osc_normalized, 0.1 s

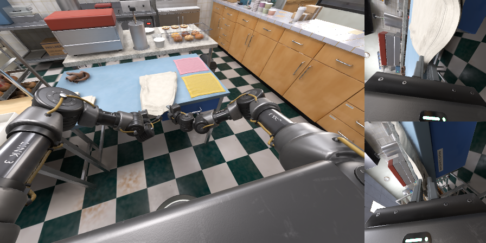R 674 -69 857, 90 32 -30, -31 -1 -95, 12. L 674 75 857, 95 -1 -31, -31 -2 -95, 10. Base. Head -14 52. Camera 123 -19 1412, 60 -15 -78, -25 -97 0

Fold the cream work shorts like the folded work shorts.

[-0.001, 0.000, -0.012, 0.000, 0.000, 0.000, 0.86, -0.002, -0.005, -0.013, 0.003, 0.008, -0.009, 0.88, 0.000, 0.000, 0.000, 0.000, 0.000]
